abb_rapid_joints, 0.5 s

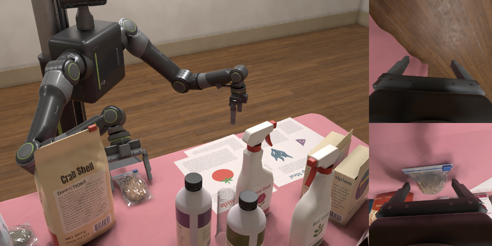R joints 15 62 121 33 -103 65, 491 -505 762, 45 -45 -77, 71 71 0, 110. L joints 48 11 66 13 -112 8, 640 234 617, 0 0 -100, 0 100 0, 110. Torso joints 450. Camera 995 -1343 1562, -31 79 -52, 94 35 -1
T_ROB_R: MoveAbsJ [15.1,62.2,120.8,33.0,-103.4,65.0], vmax, fine, tool0;
T_ROB_R: g_MoveTo 110.0;
T_ROB_L: MoveAbsJ [47.5,10.8,66.1,12.8,-112.3,7.6], vmax, fine, tool0;
T_ROB_L: g_MoveTo 110.0;
Set_torso [449.5];

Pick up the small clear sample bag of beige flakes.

T_ROB_R: MoveAbsJ [14.9,61.9,121.0,32.3,-103.3,64.9], vmax, fine, tool0;
T_ROB_R: g_MoveTo 94.0;
